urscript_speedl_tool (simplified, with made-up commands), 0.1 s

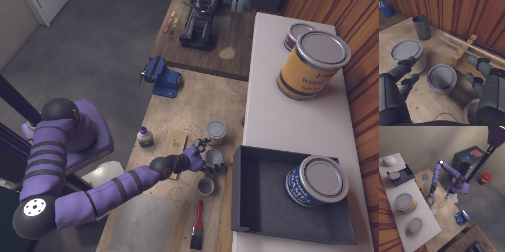R 138 818 326, 76 50 41, 48 0 -88, 91, tips 18 -54 147, 18 53 147, -18 54 147, -18 -54 147. Camera 949, 5 87 48, 100 -5 0

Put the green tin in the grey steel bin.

speedl(in_tool([-0.079, 0.008, 0.103, 0.22, 0.00, -0.13]), a=5)
rq_move(70)
set_thumb([0.000, 0.000, 0.000])
set_index([0.000, 0.000, 0.000])
set_middle([0.000, 0.000, 0.000])
set_ring([0.000, 0.000, 0.000])
